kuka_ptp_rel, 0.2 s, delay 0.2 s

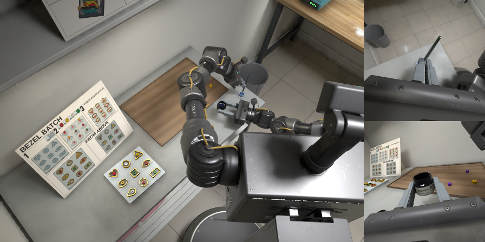R joints 47 10 -98 64 20 23 -124, 539 141 88, 26 97 0, 97 -26 0, 42. L joints 69 10 -75 43 -58 11 36, 674 34 101, 11 -63 -76, -98 -17 0, 5. Torso joints 861. Base. Camera -264 350 1267, 52 -2 -86, 4 -100 4

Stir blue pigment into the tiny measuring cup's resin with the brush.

R: PTP_REL {A1 0.04, A2 -0.08, A3 -0.08, A4 0.19, A5 -0.04, A6 -0.32, A7 -0.13}
R: GRIP(32.7)
L: PTP_REL {A1 -1.24, A2 2.78, A3 1.96, A4 5.35, A5 -0.39, A6 -2.61, A7 1.11}
L: GRIP(0.0)
